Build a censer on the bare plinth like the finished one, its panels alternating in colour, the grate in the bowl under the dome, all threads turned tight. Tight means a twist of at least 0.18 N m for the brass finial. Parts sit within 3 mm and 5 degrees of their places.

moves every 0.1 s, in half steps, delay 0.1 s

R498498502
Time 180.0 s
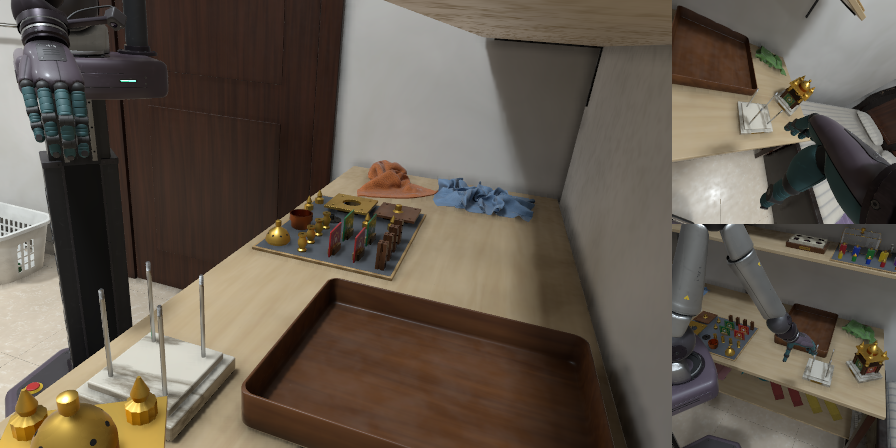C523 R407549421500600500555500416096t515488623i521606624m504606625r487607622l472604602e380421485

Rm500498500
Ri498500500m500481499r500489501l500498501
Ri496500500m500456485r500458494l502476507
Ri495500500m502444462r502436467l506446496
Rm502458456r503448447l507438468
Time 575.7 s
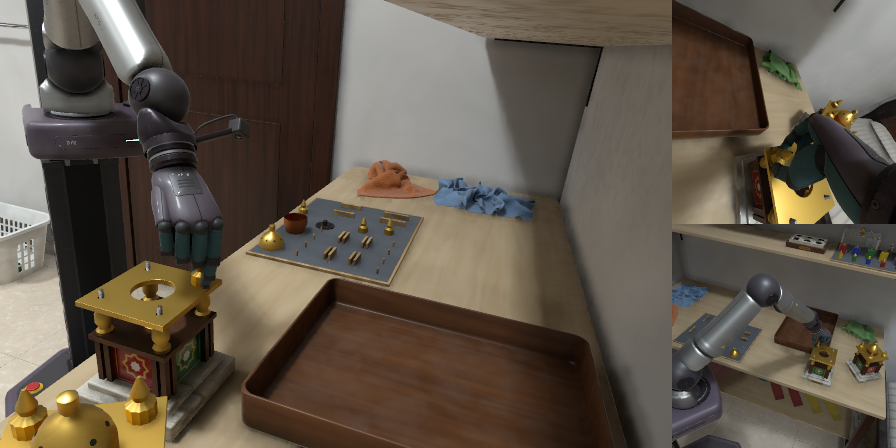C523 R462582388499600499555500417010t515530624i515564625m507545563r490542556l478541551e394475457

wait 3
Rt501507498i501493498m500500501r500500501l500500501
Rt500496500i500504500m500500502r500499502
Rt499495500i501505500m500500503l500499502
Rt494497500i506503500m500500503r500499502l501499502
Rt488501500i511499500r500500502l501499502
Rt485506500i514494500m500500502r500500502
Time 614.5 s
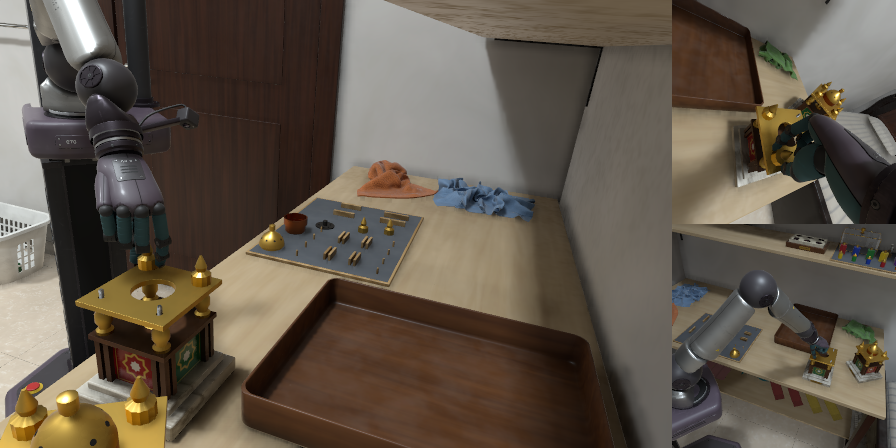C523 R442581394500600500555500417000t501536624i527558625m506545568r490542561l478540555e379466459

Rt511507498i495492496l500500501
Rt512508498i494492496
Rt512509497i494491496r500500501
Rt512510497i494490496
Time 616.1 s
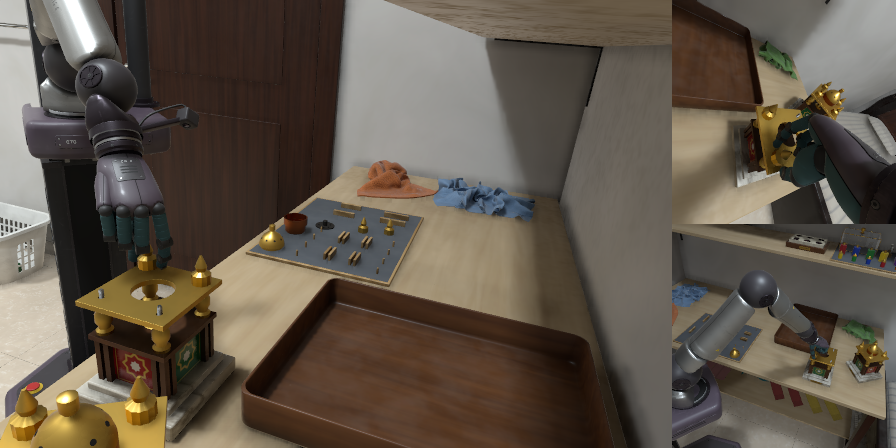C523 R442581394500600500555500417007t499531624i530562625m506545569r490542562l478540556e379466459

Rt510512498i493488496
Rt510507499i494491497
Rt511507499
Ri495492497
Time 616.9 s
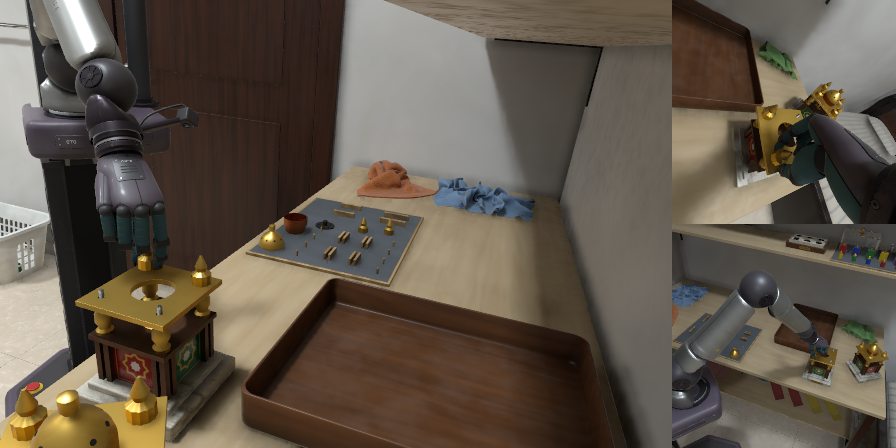C523 R442580394500600500555500417005t505533624i524561626m506545569r490542562l478540556e379466459

Rt512512496
Ri498488496
Rt504499499i498501499
Rt502496499i499504499
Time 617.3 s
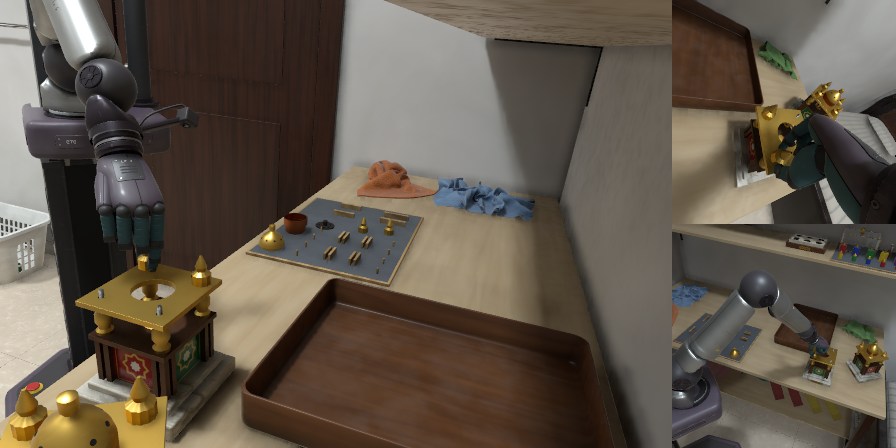C523 R442581394500600500555500417010t513529624i516564626m506545569r490542562l478540556e379466459

Rt500496500
Rt495498500i504502500
Rt489502500i510498500
Rt486506500i513495500
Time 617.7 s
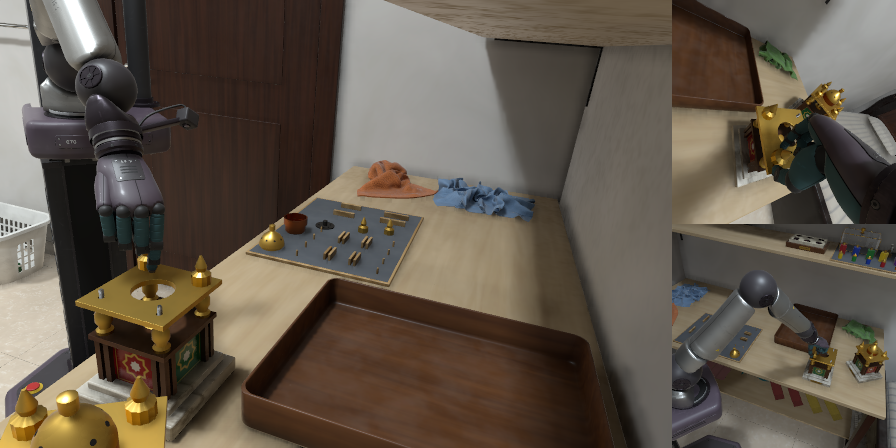C523 R442581394500600500555500417016t511525624i518567625m506545569r490542562l478540556e379466459

Rt488508500i511493500
Rt496509500i504492500
Rt505511499i497489498
Rt510512499i493487497
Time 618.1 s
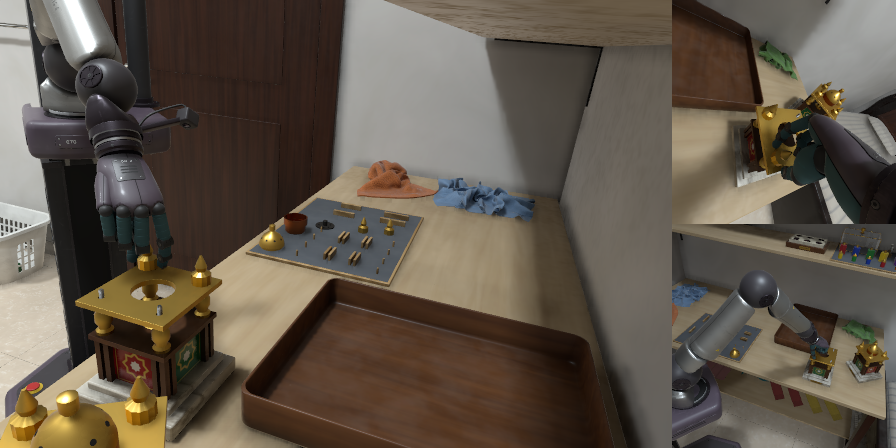C523 R442580394500600500555500417003t499534624i530559625m506545569r490542562l478540556e379466459

Rt511508499i494490497
Rt511507499i495491497
Ri495491496
Rt512508498i495491496
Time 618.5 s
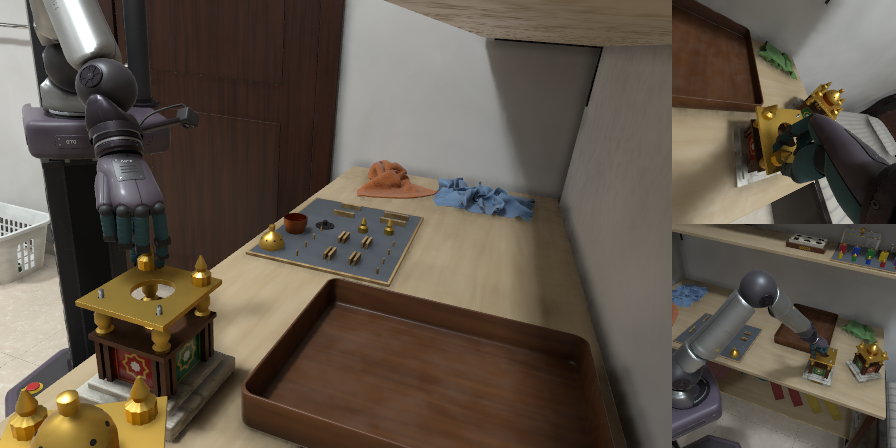C523 R442580394500600500555500417002t502535624i527558626m506545569r490542562l478540556e379466459

Ri494491496
Rt513509497i494491496
Rt513510497i494490496
Rt512512496i495489496
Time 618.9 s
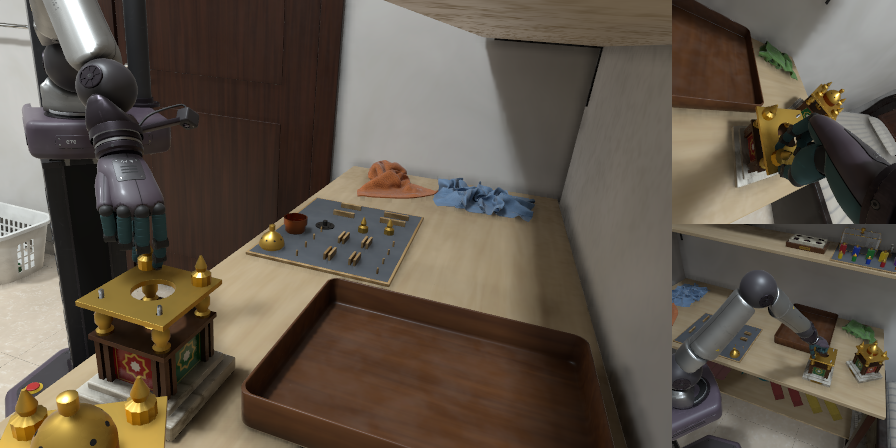C523 R442580394500600500555500417007t505532624i522562626m506545569r490542562l478540556e379466459

Rt510513496
Rt504500499i497500499
Rt502497499i499503499
R498498502t501496500i499504500
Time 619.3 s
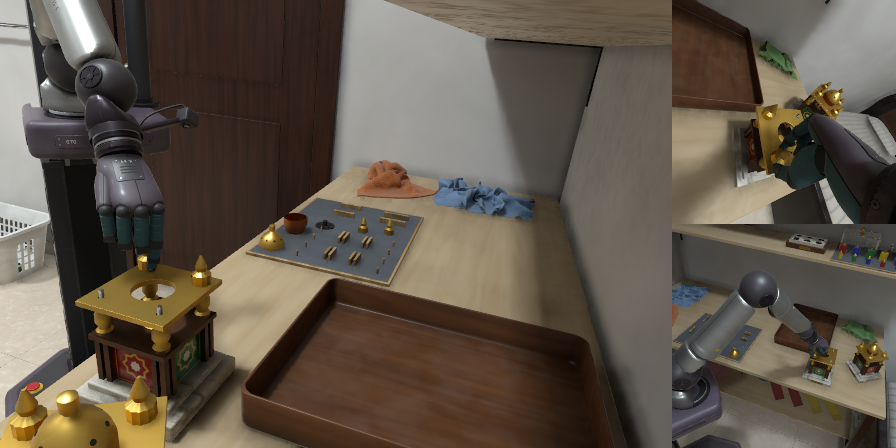C523 R442581394500600500555500417011t513529624i516564626m506545569r490542562l478540556e379466459

Rt498497500i503503500
Rt492500500i508500500
Rt487504500i513496500
Rt487508500i513493500
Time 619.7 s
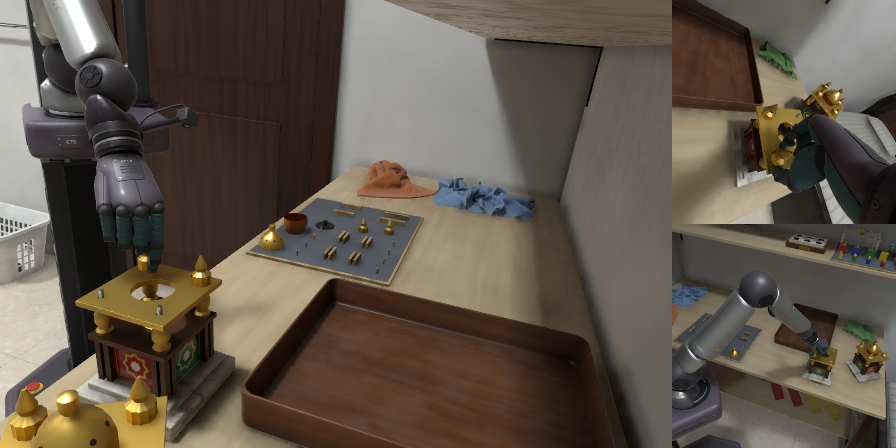C523 R442580394500600500555500417016t511526624i519568625m506545569r490542562l478540556e379466459

Rt493509500i507492500
Rt501510499i499490498
Rt508512499i494488497
Rt510512498i493488496
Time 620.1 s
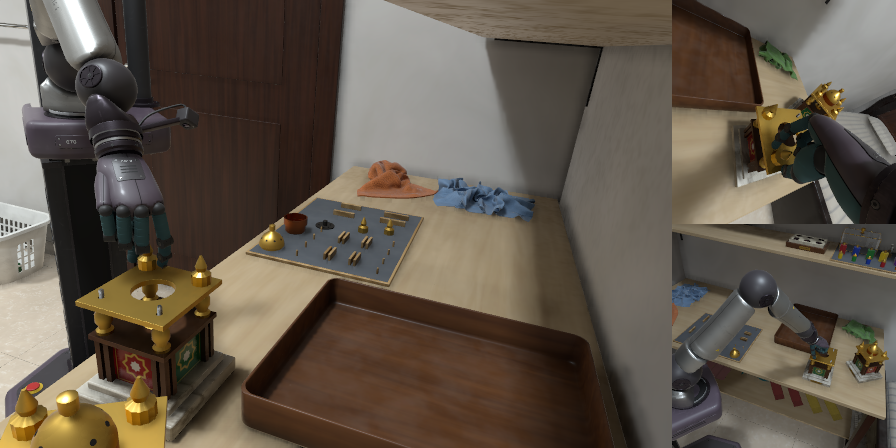C523 R442580394500600500555500417001t500535624i529558625m506545569r490542562l478540556e379466459

Rt511507499i495491497
Rt511507499i495491497
Rt511507498i494491496
Rt512508498
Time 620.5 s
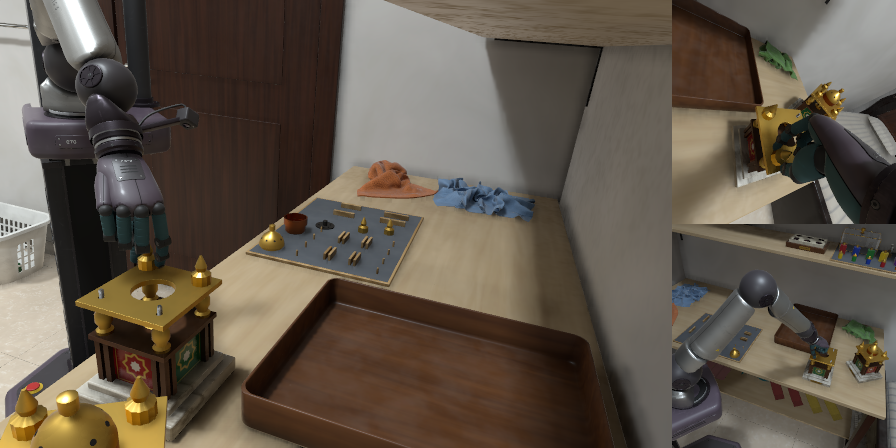C523 R442580394500600500555500417002t502535624i527559625m506545569r490542562l478540556e379466459

Ri494491496
Rt512510497i494490496
Rt512511496
Rt512512496i496488496
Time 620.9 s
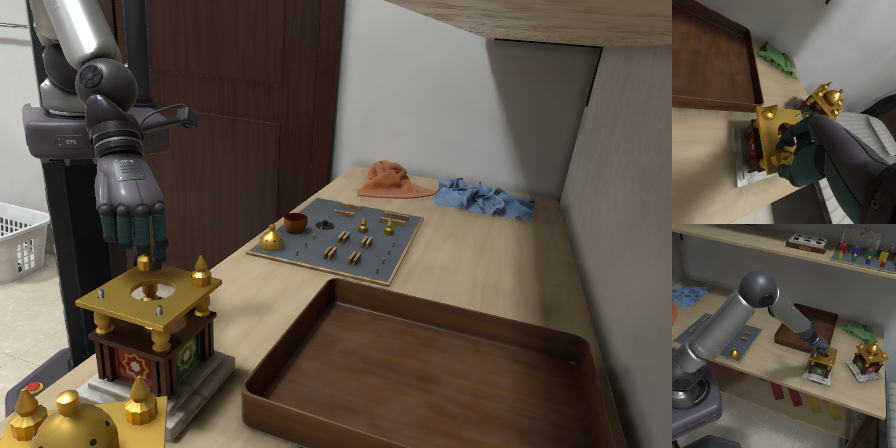C523 R442580394500600500555500417008t507531624i520563626m506545569r490542562l478540556e379466459

hold
Rt504498500i498501500
Rt501496499i499504499
Rt499496499i501503499
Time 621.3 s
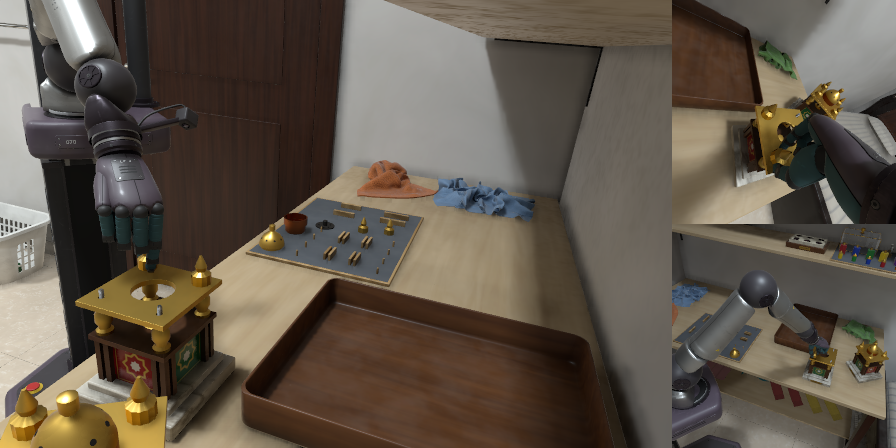C523 R442580394500600500555500417012t514528624i516565626m506545569r490542562l478540556e379466459

Rt494499500i505501500
Rt489502500i511497500
Rt486507500i513494500
Rt490508500i510492500
